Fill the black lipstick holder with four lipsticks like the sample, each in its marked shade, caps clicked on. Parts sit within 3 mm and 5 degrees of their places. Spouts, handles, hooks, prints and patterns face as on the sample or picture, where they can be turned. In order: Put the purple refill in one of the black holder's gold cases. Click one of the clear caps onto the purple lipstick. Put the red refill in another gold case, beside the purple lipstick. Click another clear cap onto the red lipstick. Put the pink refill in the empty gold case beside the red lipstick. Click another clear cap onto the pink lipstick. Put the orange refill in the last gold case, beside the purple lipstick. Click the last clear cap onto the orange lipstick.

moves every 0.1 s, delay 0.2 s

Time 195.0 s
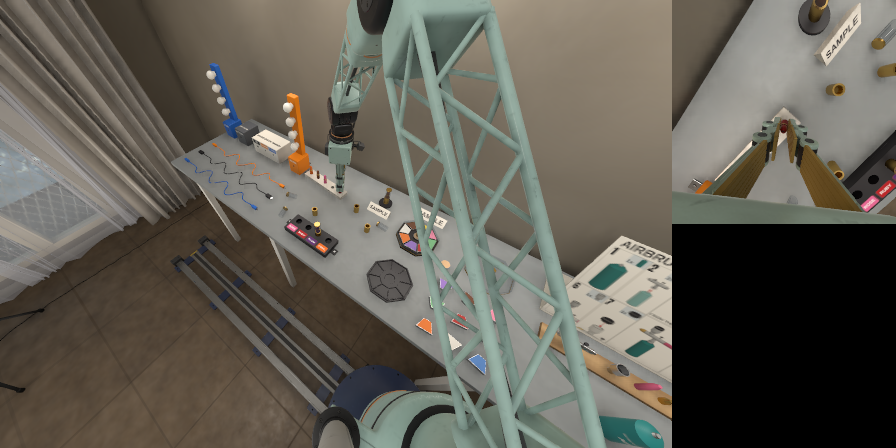C554 R503678431500600500487500401013e521510349

R519491474499515500500
R526489463499521500500
R530488458499524500500
R530489459498524499500
R524493467497519499500
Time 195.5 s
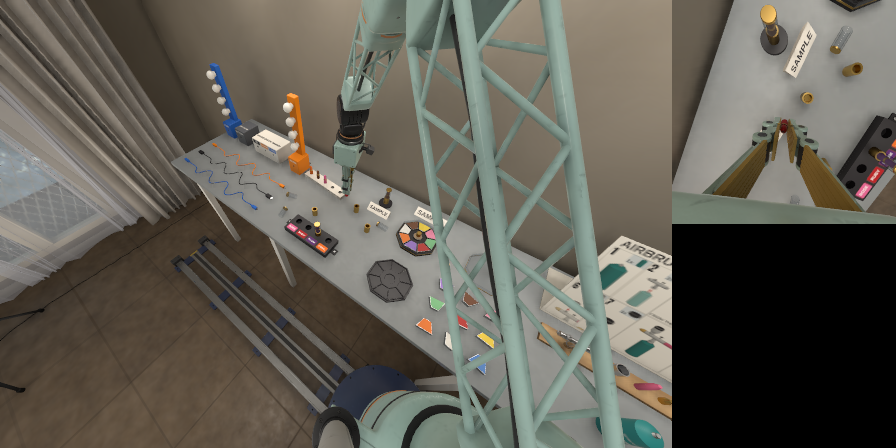C554 R512671418499600502462501407013e526499342

R517498476497514499500
R508505488498507499500
R502511496
R500508500
R500503501
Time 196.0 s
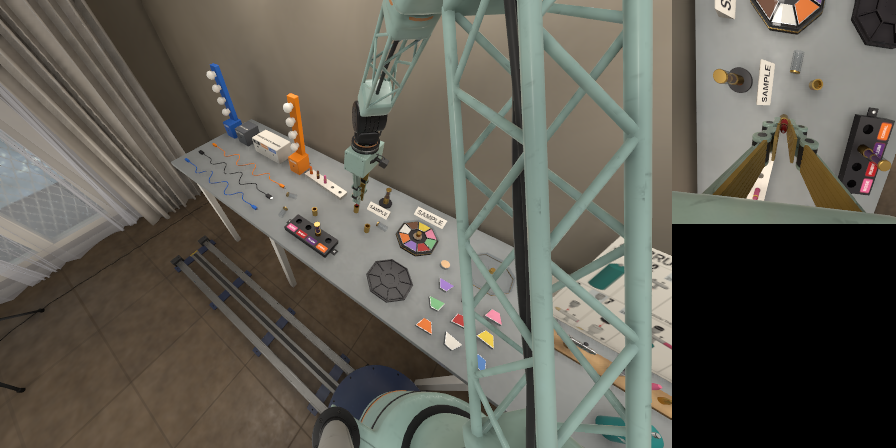C554 R521670405500600501440500420013e532490335

hold
hold
R498502502
R497503504500501500500
R497505503
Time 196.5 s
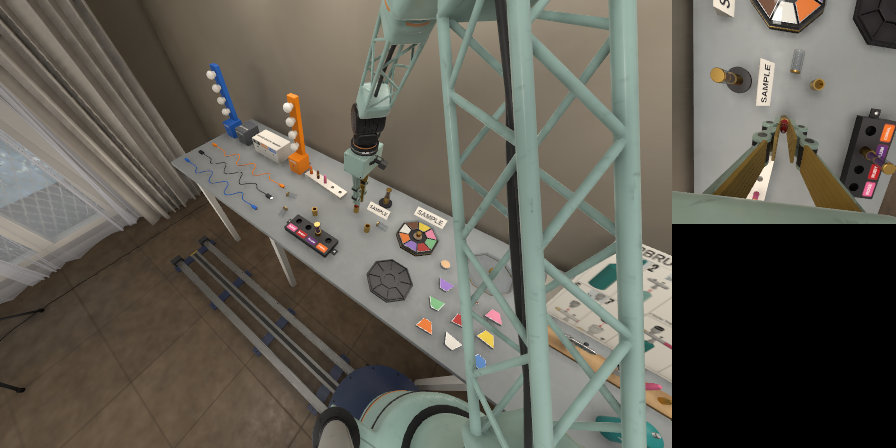C554 R521671405500600500440500420013e532491336

R499504501500500500500
R500506500
R500510500
R500514500
R500516500
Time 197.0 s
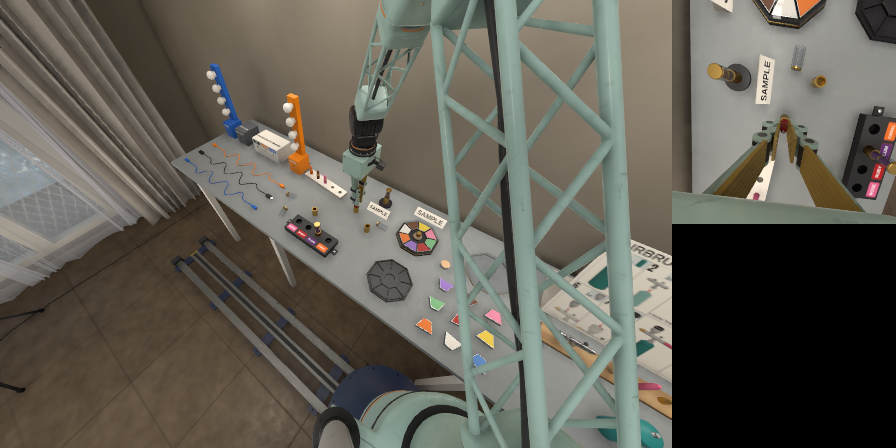C554 R520674406500600500439500421013e531493338

R500517500
R500516500
R500516500
hold
hold
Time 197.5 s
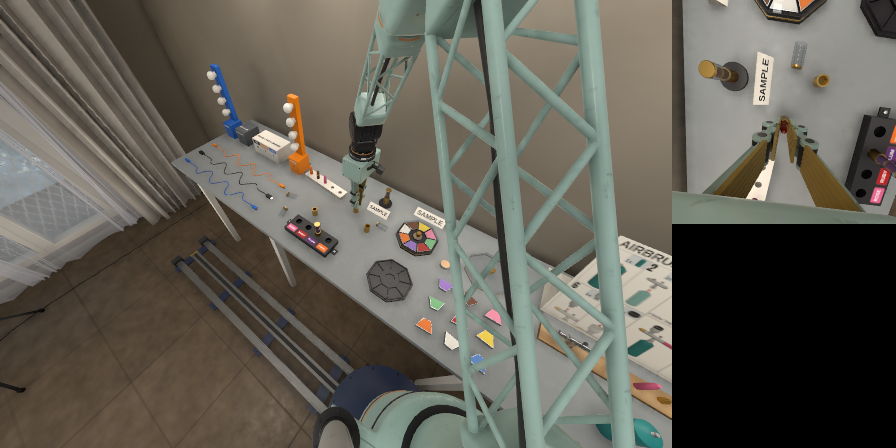C554 R520678406500600500439500421014e531496341

hold
R501503501
R499494500
R493490496500502500500
R484488491500505500500
R471491485500509500500
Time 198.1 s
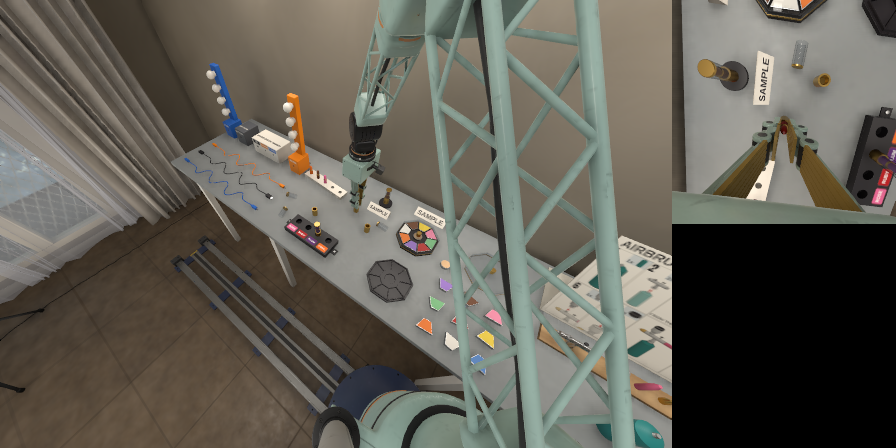C554 R520678406500600500439500421013e531496340

R459491479499512500500
R452490475499513500500
R451492474499514500500
R451492474499515501500
R451491474499515501500
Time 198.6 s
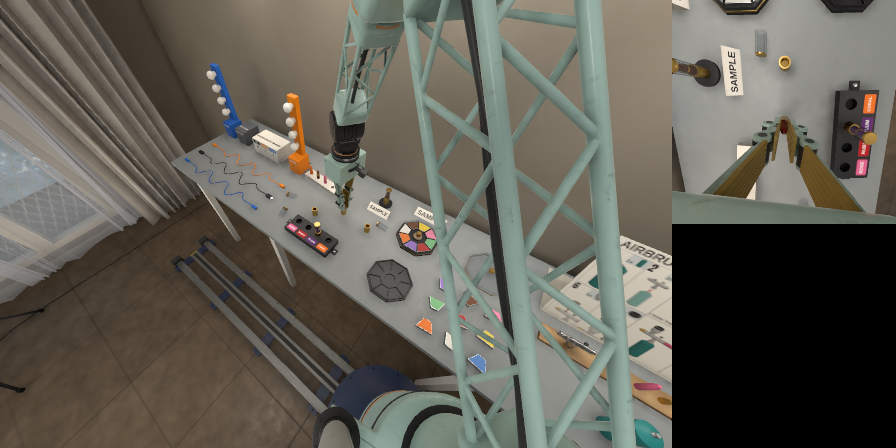C554 R503672397501600501426501432013e520490332

R451491474499514502500
R453492476499513502500
R462495480499511501500
R472498485499508501500
R485506492499505502500
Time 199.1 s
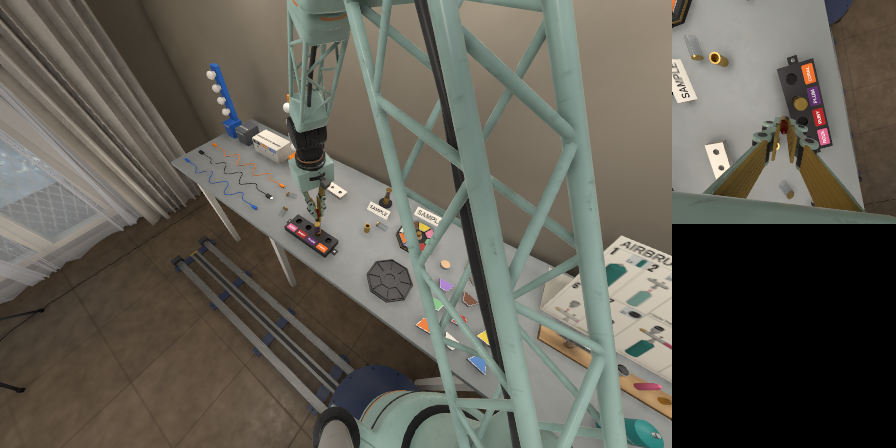C554 R478668383501600501411501454013e504485322

R495511498
R500509501
hold
hold
hold
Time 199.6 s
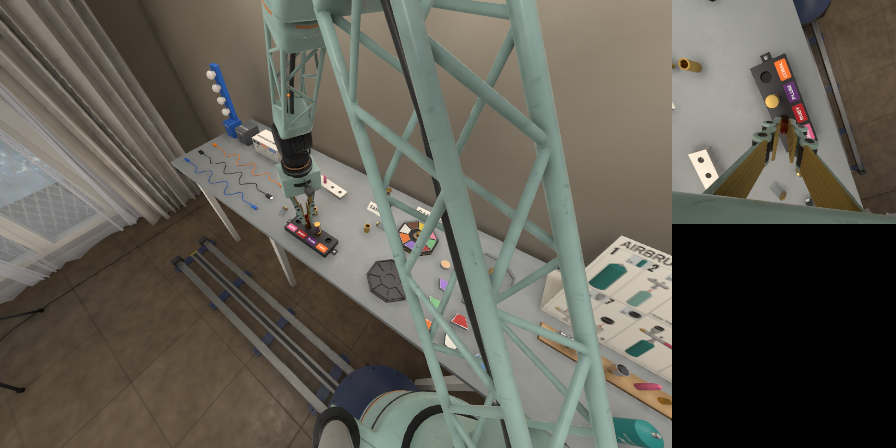C554 R470670379500600500408500462013e499487321

R501503500
R501507500
R500511500
R500512500
R500511500
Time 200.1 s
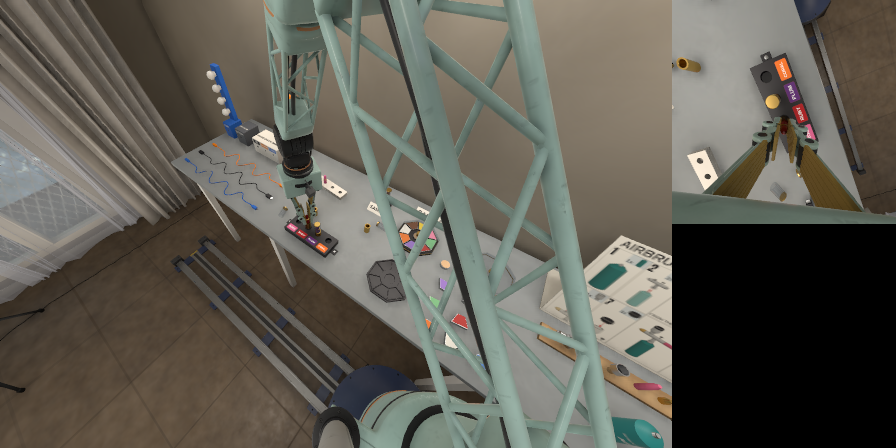C554 R470672379500600500408500462013e499488322

R500510500
R500506500
hold
hold
R500503500500500500520
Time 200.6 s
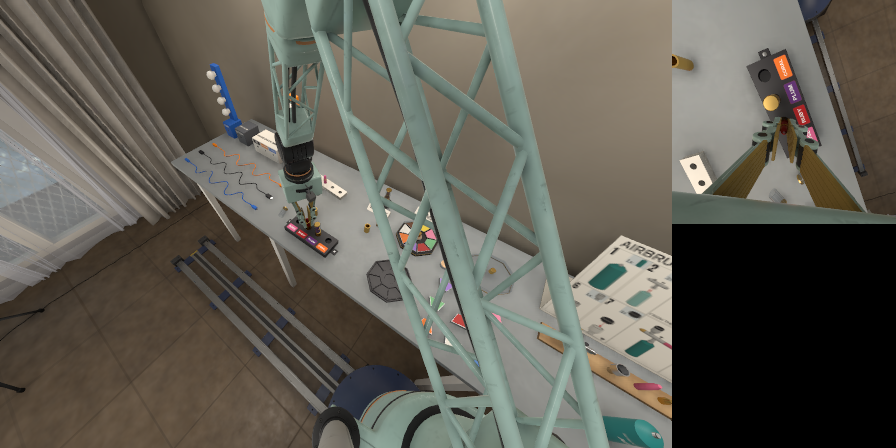C554 R470676380500600500408500462013e497491325

hold
hold
hold
hold
hold
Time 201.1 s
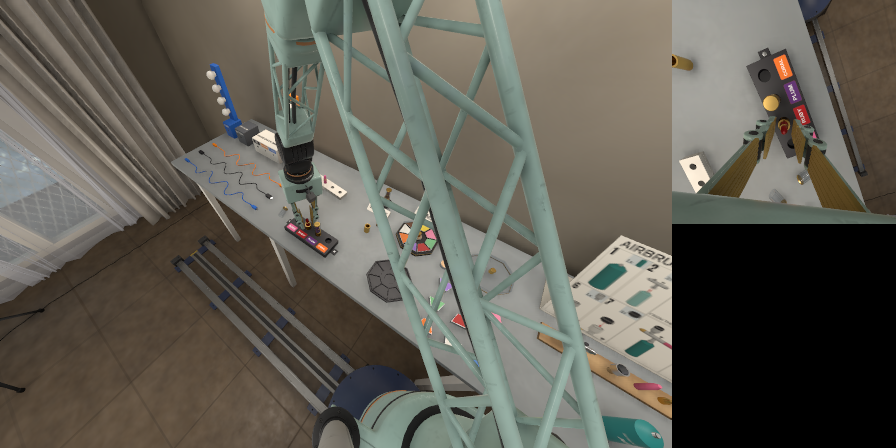C554 R470677379500600500408500462034e497491325

R500494500
R500484500
R499472501500501500500
R497462503499502499500
R490468508495507498500
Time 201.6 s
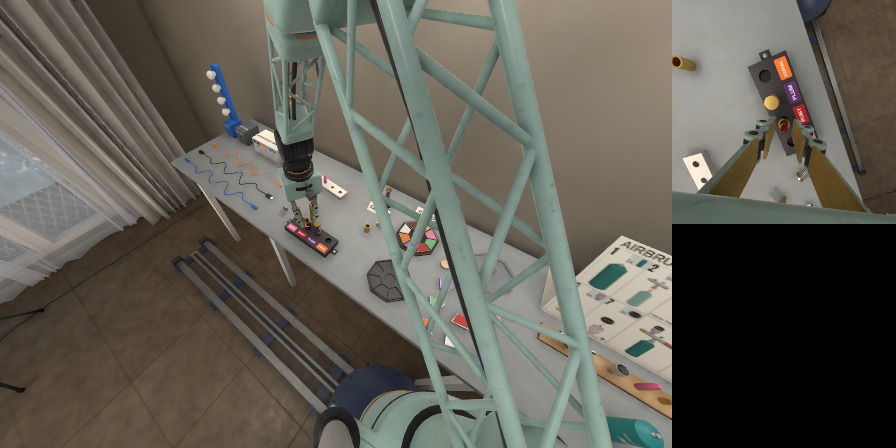C554 R470673379500600500408500462034e498489324

R481484517491514497500
R472503526487520497500
R468513531486523498500
R466518533485525499500
R466520533485526501500
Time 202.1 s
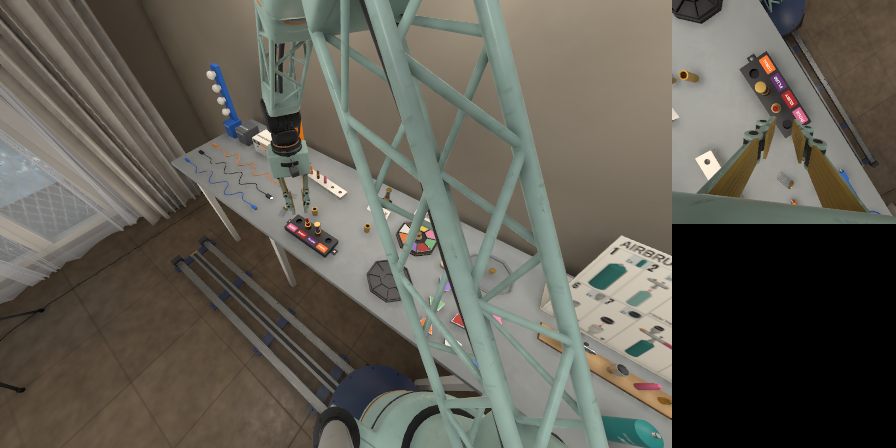C554 R461663388502599486401500484034e497491324

R467520532485526503500
R472518527488523504500
R478516522491518505500
R485513512495511504500
R494513504498505503500
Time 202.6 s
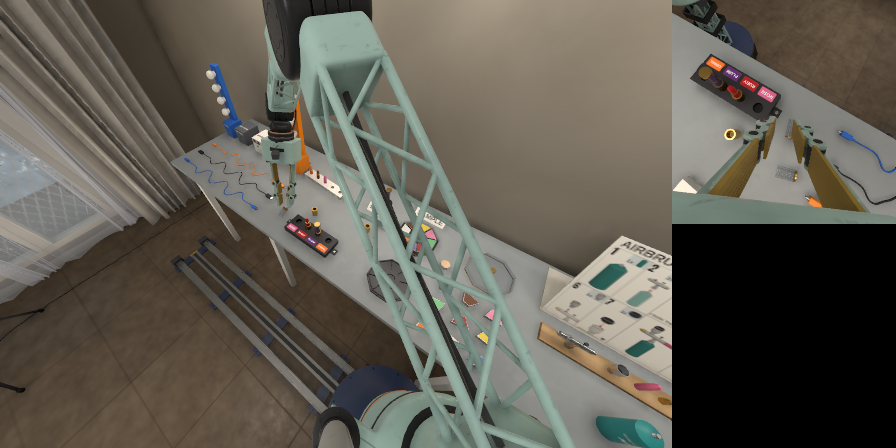C554 R445672403492592462404502527034e491522346

R497510499
R500505500
R500501500
hold
hold
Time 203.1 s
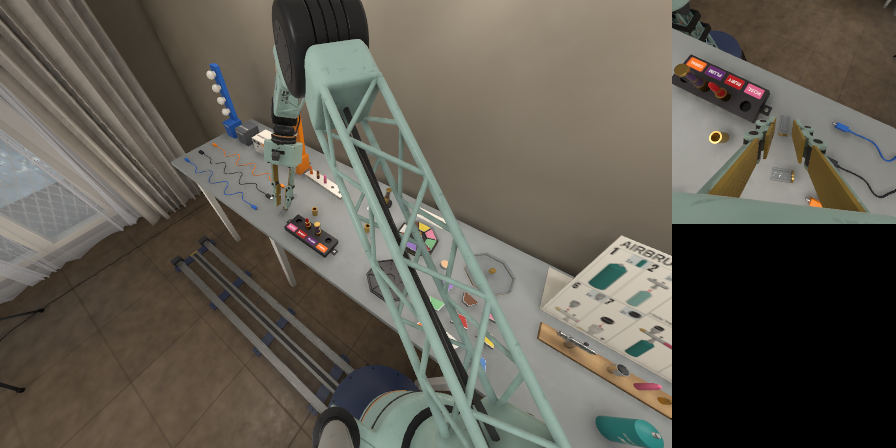C554 R442676405486591460406501533034e492531351

hold
R499507498500501500500
R497514496
R497519495
R497518496
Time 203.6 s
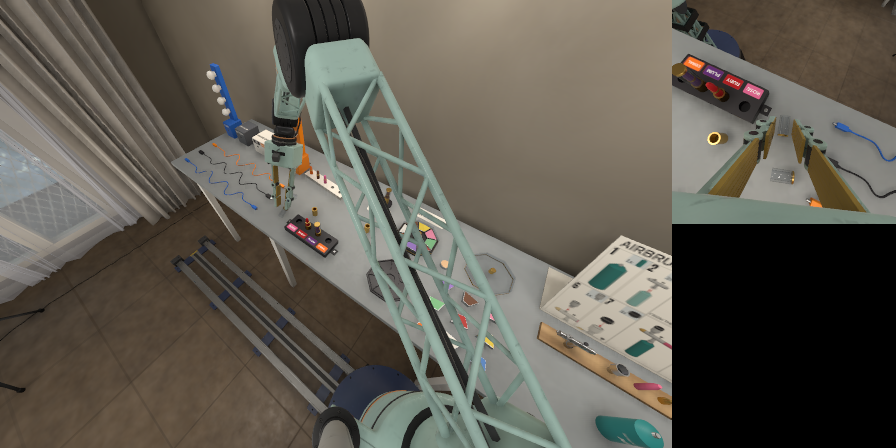C554 R442678404486591460406500534034e492530351

R499514497
R499509498
R500504499
hold
hold
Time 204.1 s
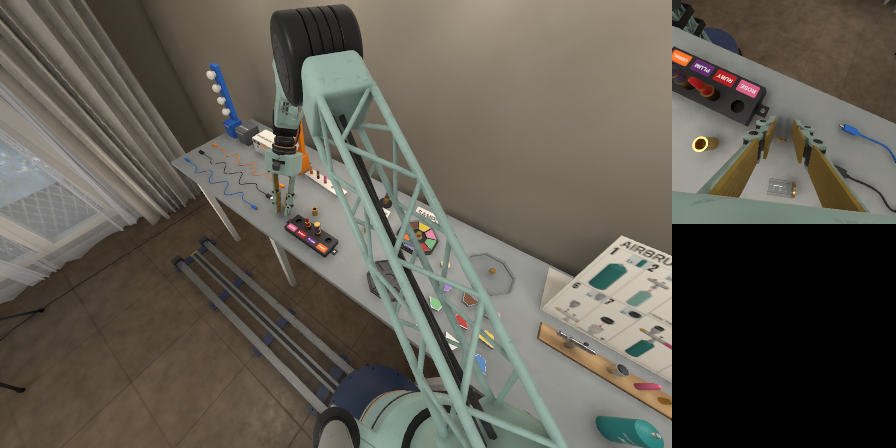C554 R441685403486591460406500534034e490535352

hold
R500500500500500500466
hold
hold
hold
hold
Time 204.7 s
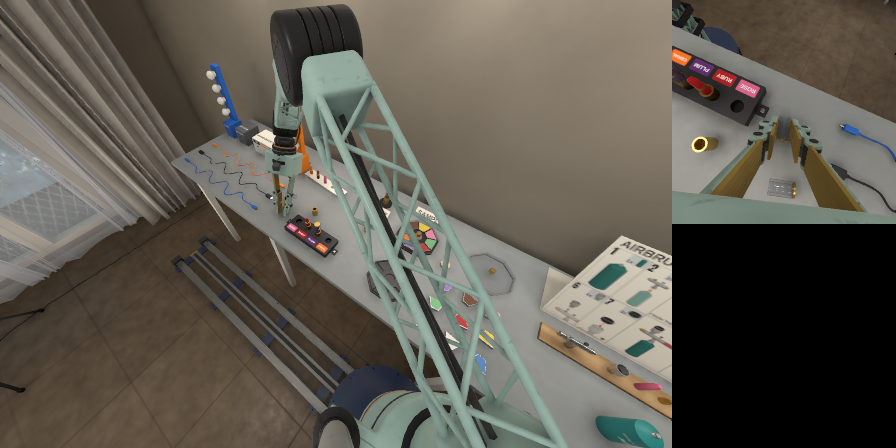C554 R441686403486591460406500534023e490535352

hold
R500496500
R500489500
R502486498501501497500
R504489496501503492500
R506491493502506485500
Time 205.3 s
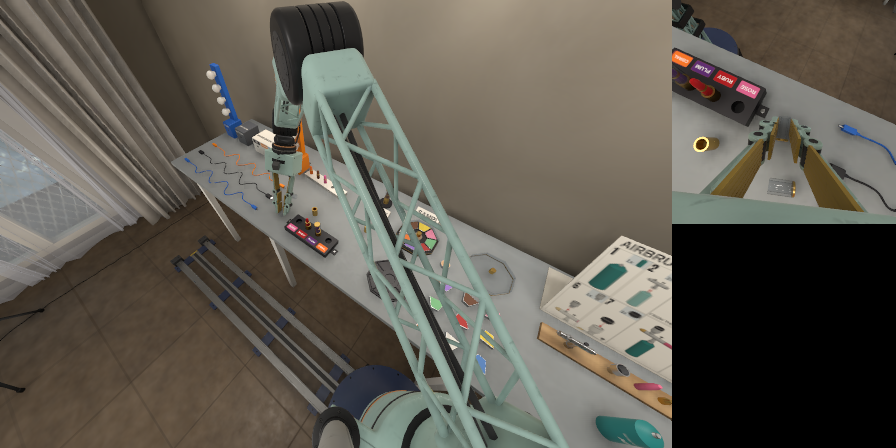C554 R441684403486591460406500534023e491533352

R510489490503508478500
R511486487506510473500
R513485486509511469500
R513485484512511468500
R513486484514511469500
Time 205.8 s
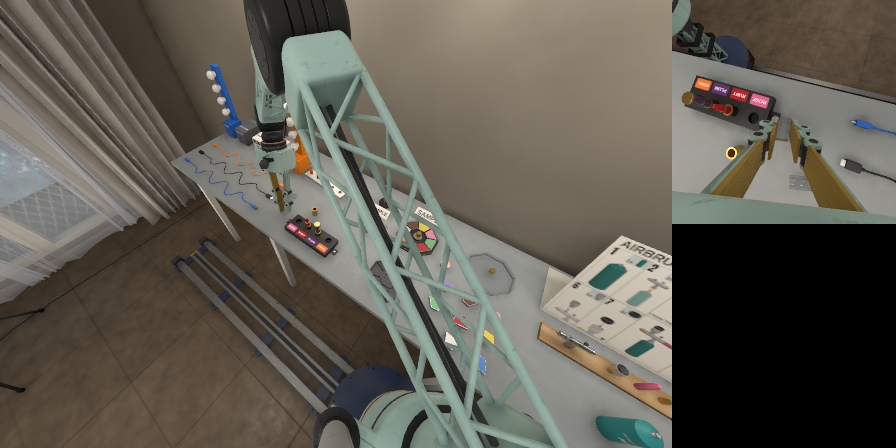C554 R445678398506594466415523547023e483526345

R514486484517510470500
R514486484520509471500
R514486484522508472500
R515487484524506473500
R515488484526504475500
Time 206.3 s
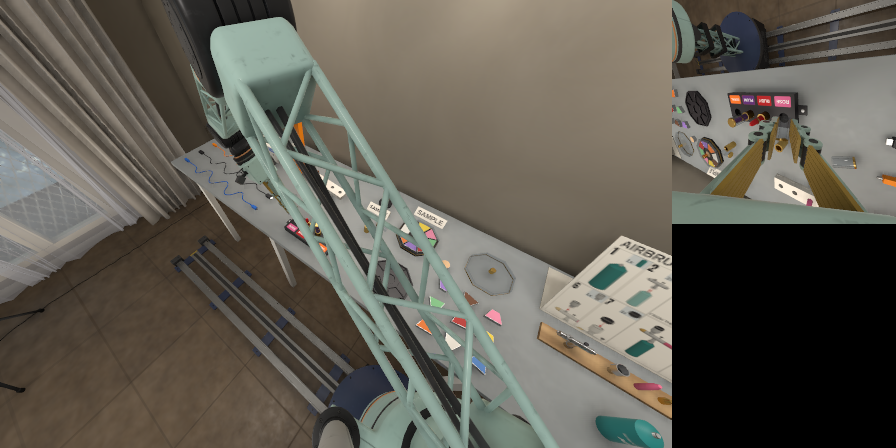C554 R453670390548587485445543572023e466521331

R516488483528502477500
R515488484528499480500
R515488485528497483500
R513490487524496487500
R509495490517497491500
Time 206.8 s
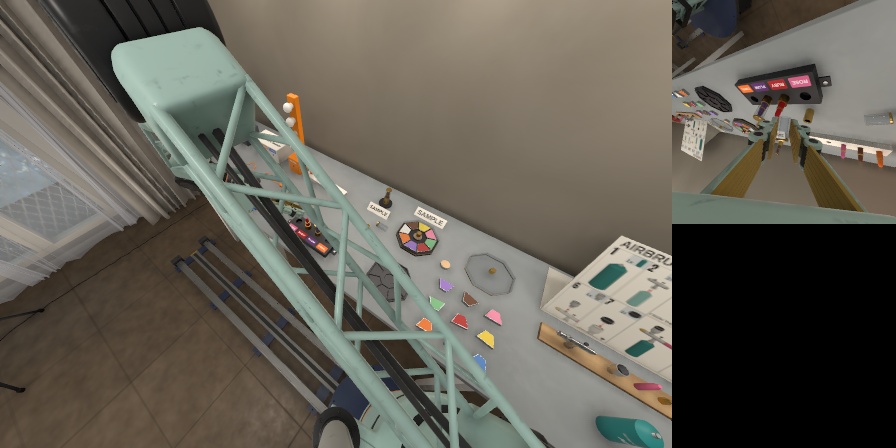C554 R462664382577561516465520591023e450520316

R506501494510498494500
R502509497504500496500
R501510500
hold
R500501500
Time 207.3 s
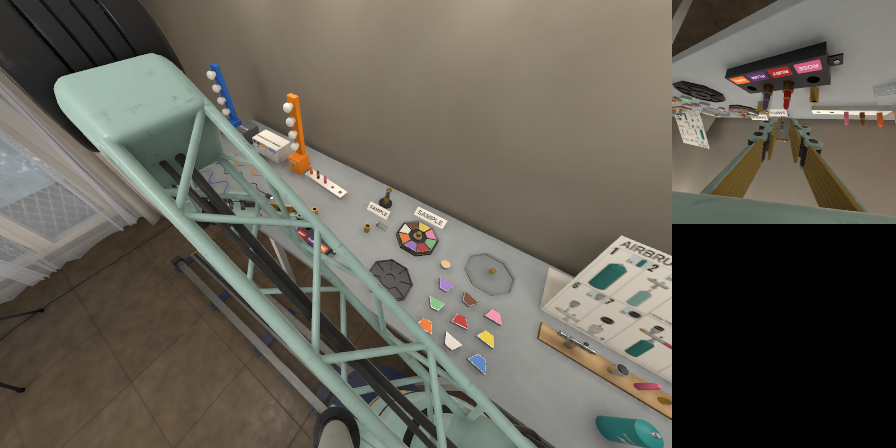C554 R466663378583542535461499592023e441525309

hold
hold
R500504500
R500509500
R500514500
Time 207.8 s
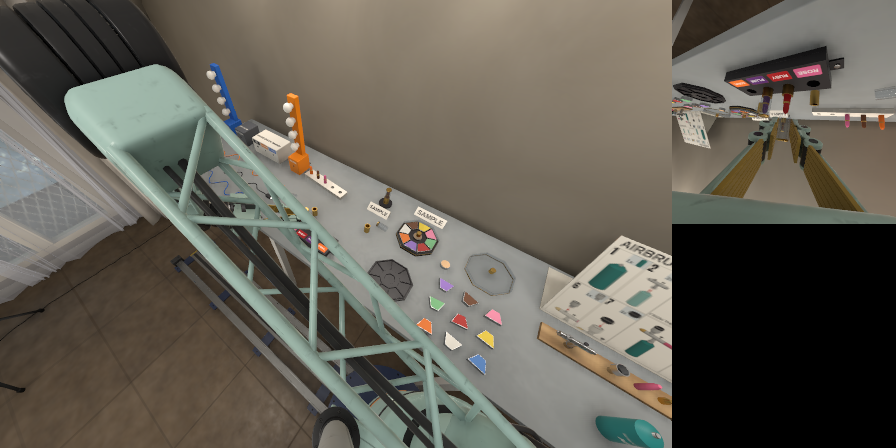C554 R466664378584542535462500592023e440526310

R500516500
R500516499500499501500
R500514499
R500511500
R500511501
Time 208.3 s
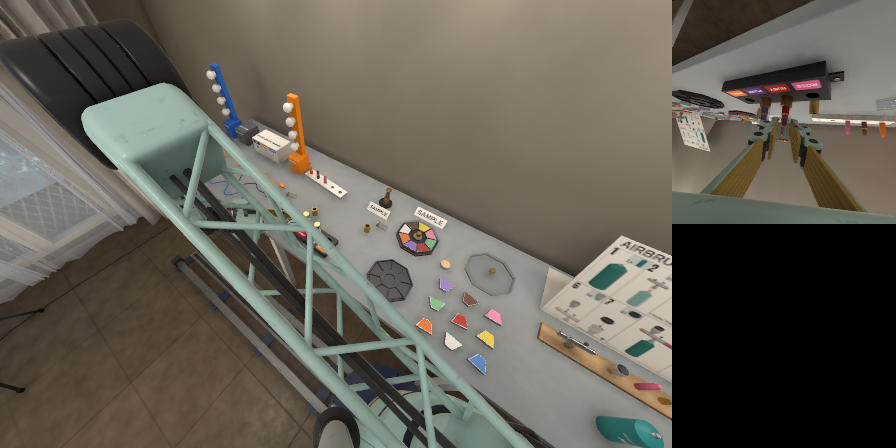C554 R466671377584542535462500592023e438532311

R502512501
R502512500
R502510501
R502508501
R501501501
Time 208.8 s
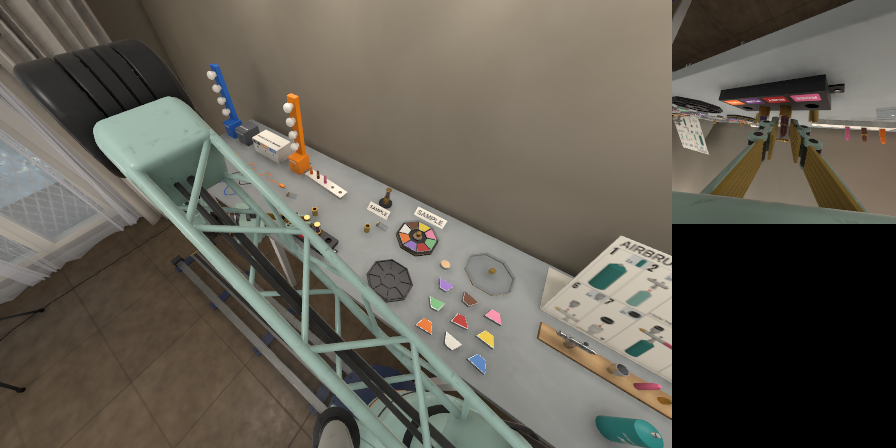C554 R466676378584541535461499592023e437536313

R500495500
R500493500
R500494500
hold
hold
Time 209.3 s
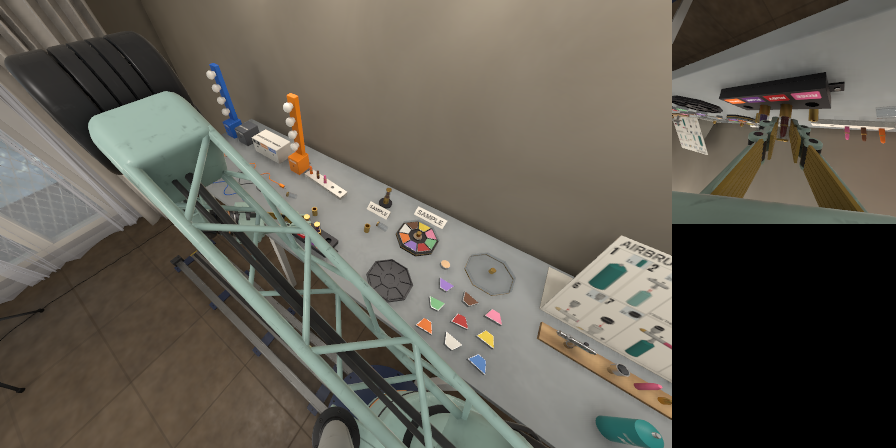C554 R466674377583543535461500592023e438533312

hold
R500505500
R500509500
R500508500
hold
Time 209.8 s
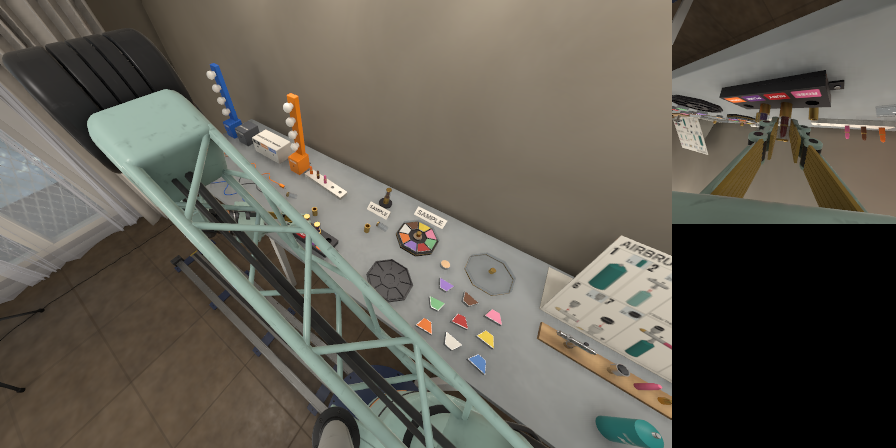C554 R466674378583543535461500592023e438534312

hold
R500503500499500501500
hold
R500503500499500501511
hold
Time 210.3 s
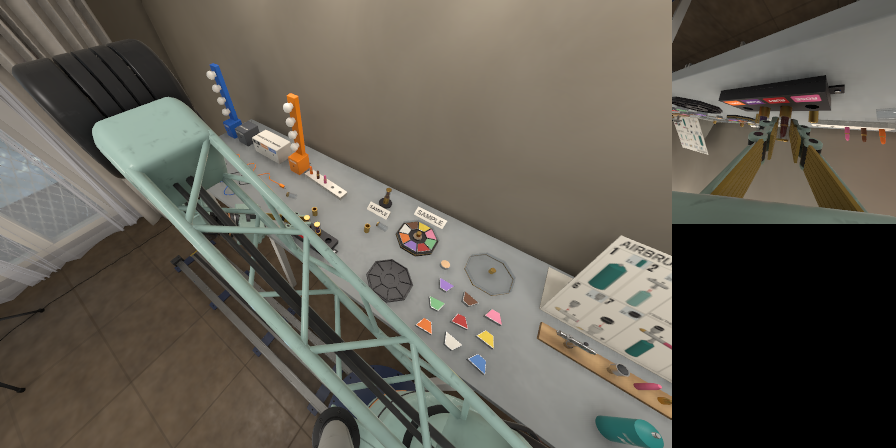C554 R466676378584542535461500592023e437536313

hold
hold
hold
hold
R499498500
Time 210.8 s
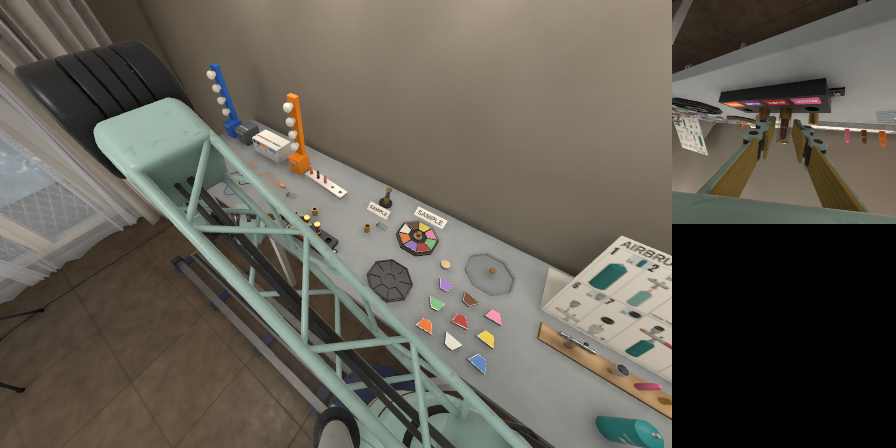C554 R466677377584542535461500592034e437536313

R495492498
R489484496
R482474493
R478468492500501500500
R481466499499503503500
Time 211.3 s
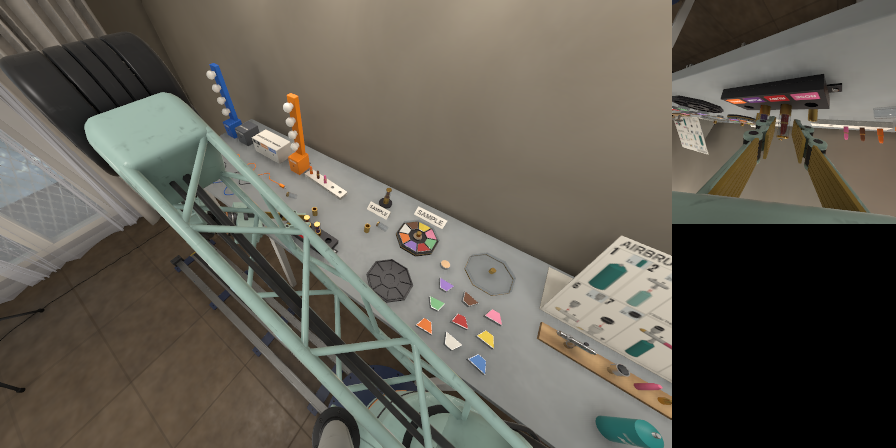C554 R464673377583543535461500592034e437533311

R489472511497506507500
R503483530495510513500
R513494544494514518500
R521500552495516521500
R523501553496516523500
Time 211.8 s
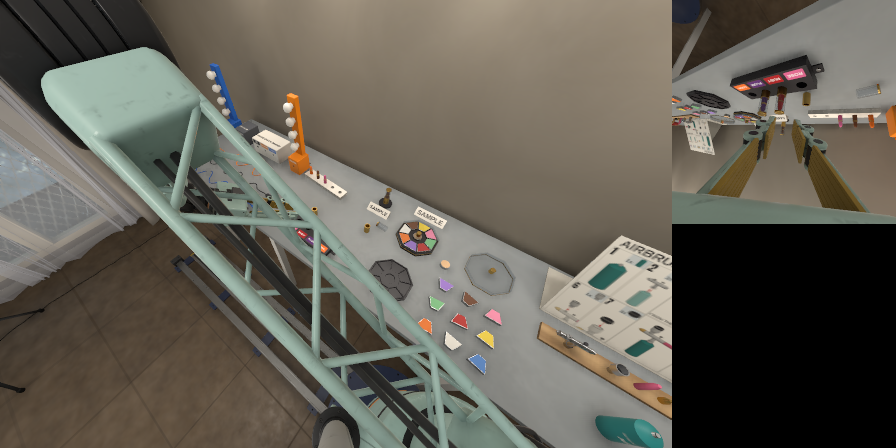C554 R457659380581552527468500595034e444521310

R523501554498515524500
R524501554499515524500
R524502553501515524500
R525503553502515524500
R525503552504515525500
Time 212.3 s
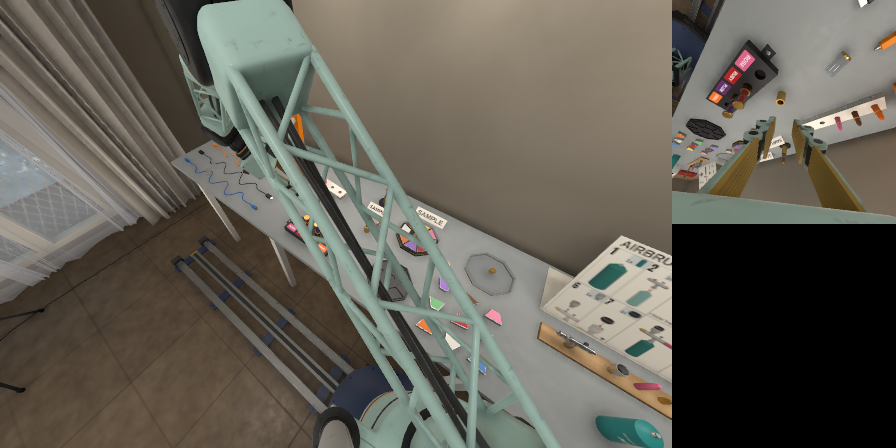C554 R467658407558581501498501600034e471516331

R525504552505515524500
R525503551506515524500
R523506549507514523500
R520514538507512518500
R513522527507508513500
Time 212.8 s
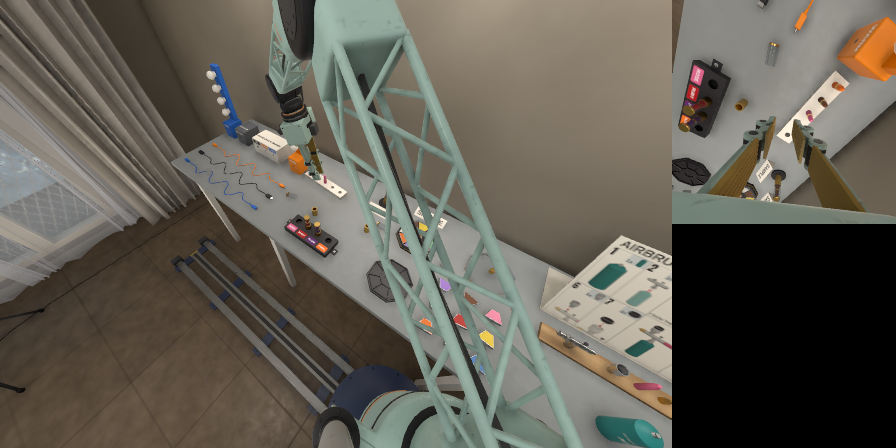C554 R479660434520598493526501597034e500515346

R507524515505504507500
R504517506503502503500
R500510501
hold
hold
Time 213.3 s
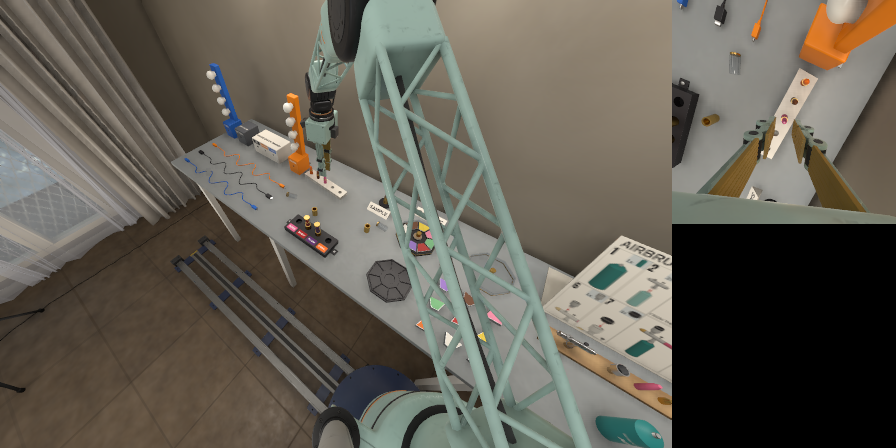C554 R485668446500600499538501592034e512519352

hold
R500508500
R500515500
R499522501
R499522500
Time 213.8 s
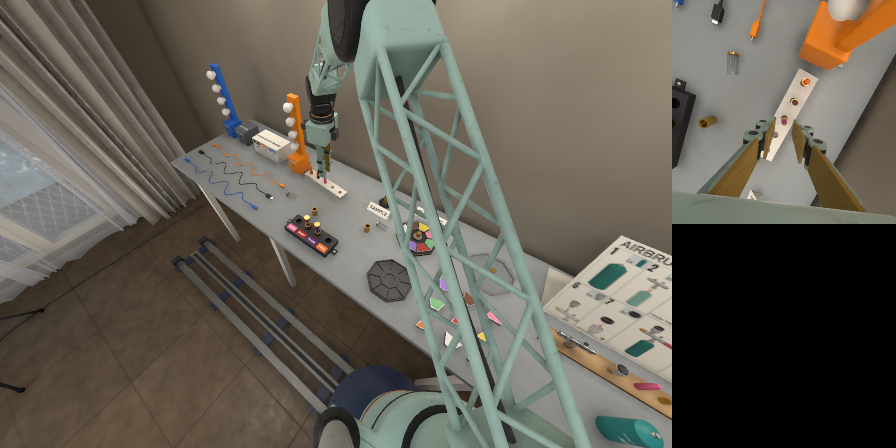C554 R485670446500600500538500592034e512519353

R500518500
R500511500
R500505500
hold
hold
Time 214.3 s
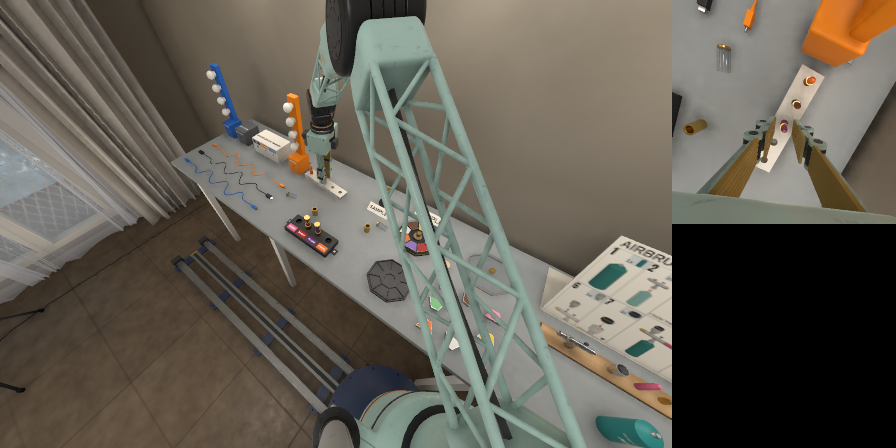C554 R485680447500600500538500592034e511525355

hold
R500500500500500500466
hold
hold
hold
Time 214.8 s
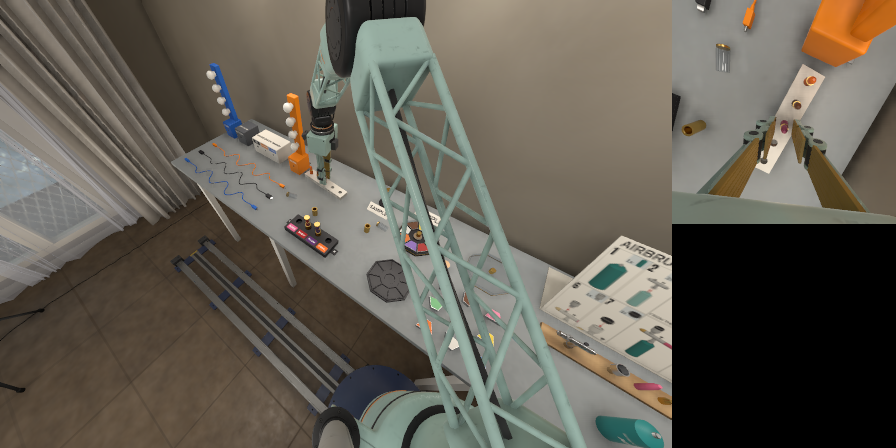C554 R485680446500600500538500592029e511525355

hold
hold
R500495500
R500487500
R499482495500499500500
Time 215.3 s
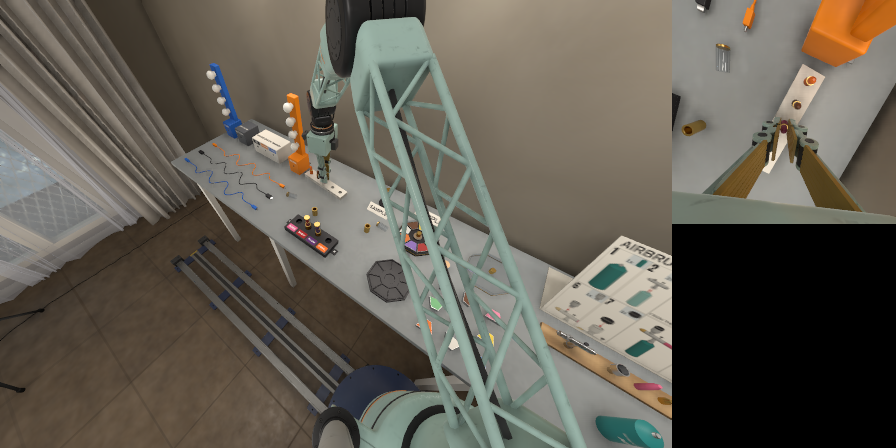C554 R485680446500600500538500592013e511525355

R497486486500498500500
R494490472500497500500
R491491458499496500500
R489490449499495500500
R489490445499494500500
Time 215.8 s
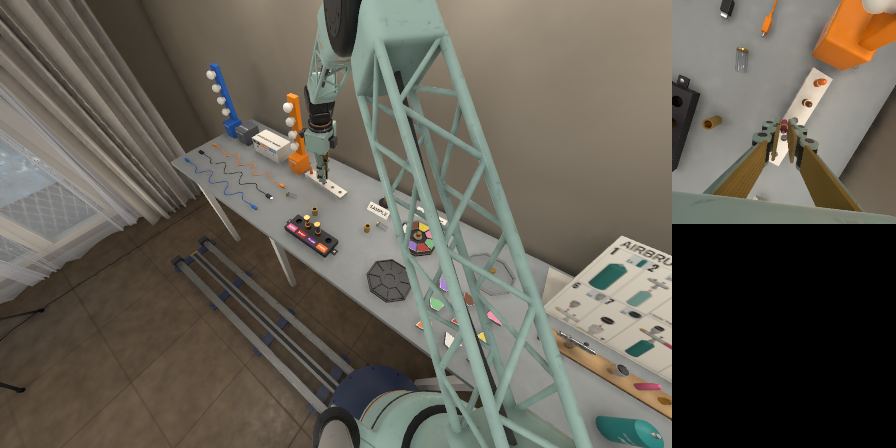C554 R483673438500600501535499594013e511517350

R488491445498494500500
R488490445497494499500
R490492451497494499500
R492495461497496500500
R495501476497497500500
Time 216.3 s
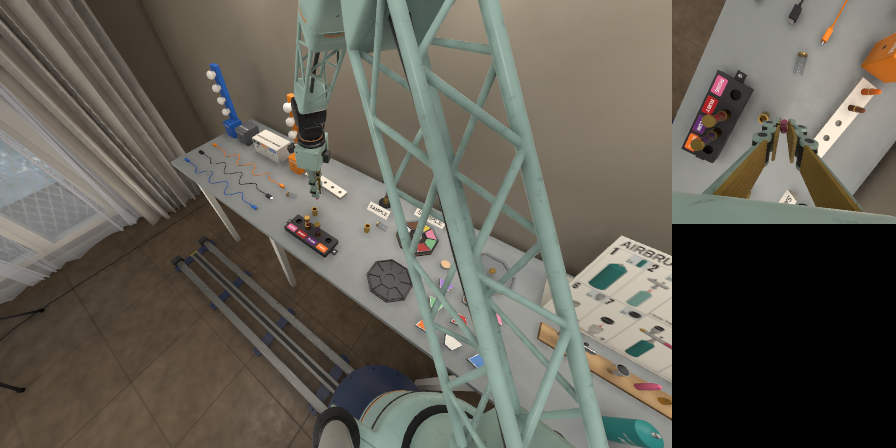C554 R477668410500600503525498597013e506498335

R498509490
R500511498
R500507501
hold
hold
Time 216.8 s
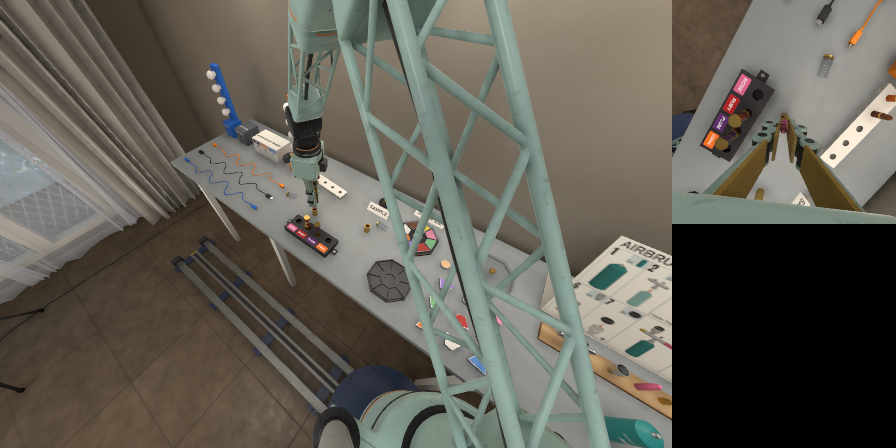C554 R475671400500600500521500598013e504494331

hold
R500503500
R499507501
R499510501
R499511501
R500511500
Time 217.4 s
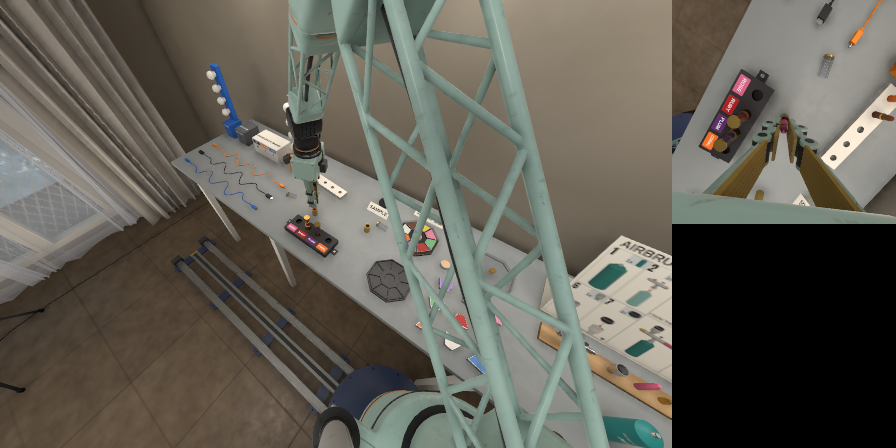C554 R475672401500600500521500598013e504496332

R500514500
R500516500
R500516501
R500511500
hold
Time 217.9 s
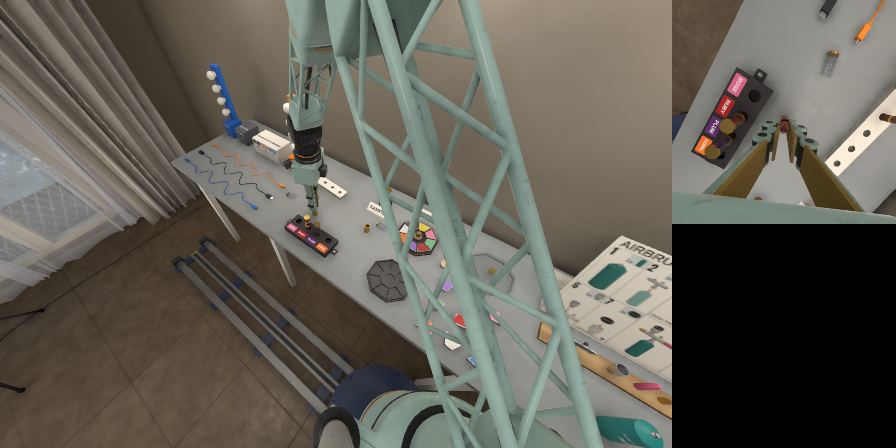C554 R475677401500600500521500598014e502499335

hold
R500501500
R499491499
R493480493500499500500
R486473487500498500500
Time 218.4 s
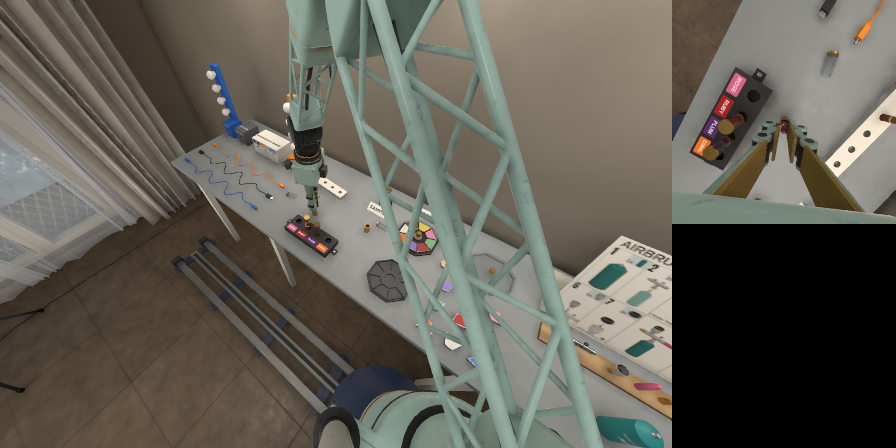C554 R475677401500600500521500598013e503499334

R476475478500496499500
R469480471499495499500
R470489473499495500500
R478499480499496500500
R488510490
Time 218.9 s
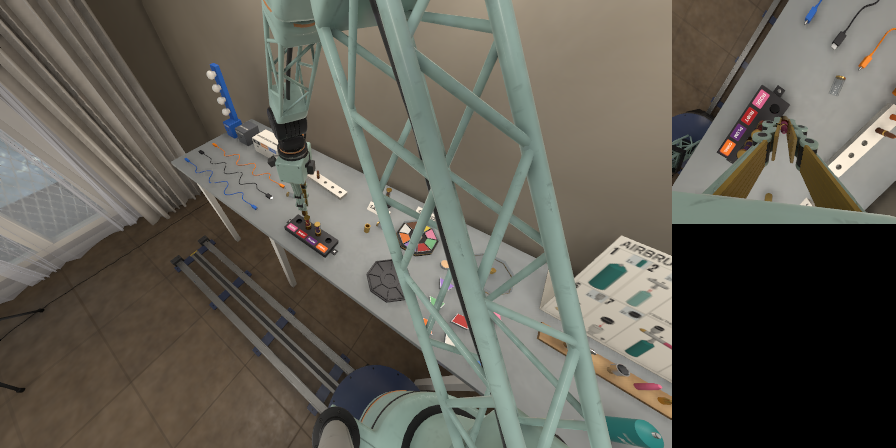C554 R464665391501600501515499599013e499490325

R496513496
R500510500
hold
hold
hold
